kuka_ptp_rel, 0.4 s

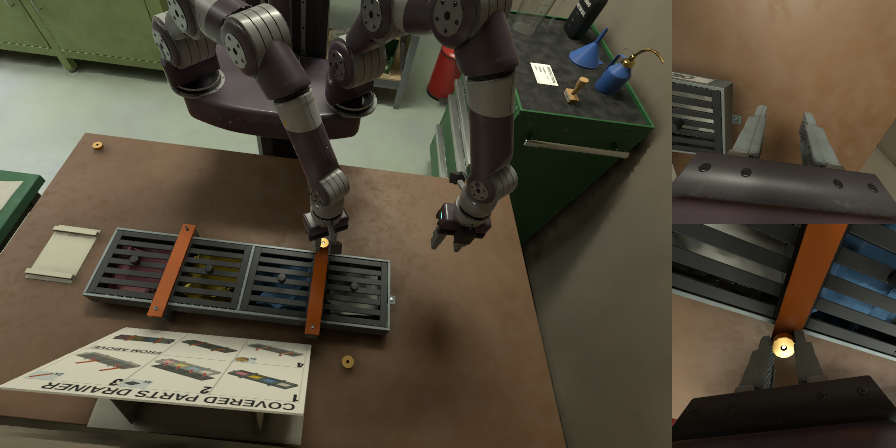R joints -49 46 29 71 0 35 -159, 361 162 69, 0 0 -100, 47 -88 0, 27. L joints 39 29 25 93 0 33 -40, 370 445 146, 0 0 -100, 0 100 0, 42. Torso joints 812. Base. Camera 770 166 812, -53 3 -85, -8 99 8

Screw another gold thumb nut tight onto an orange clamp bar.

R: PTP_REL {A1 -0.05, A2 -0.01, A3 0.15, A4 0.02, A5 -0.15, A6 -0.31, A7 47.14}
R: GRIP(17.2)
L: PTP_REL {A1 -0.03, A2 -0.02, A3 0.00, A4 0.02, A5 -0.02, A6 -0.01, A7 0.05}
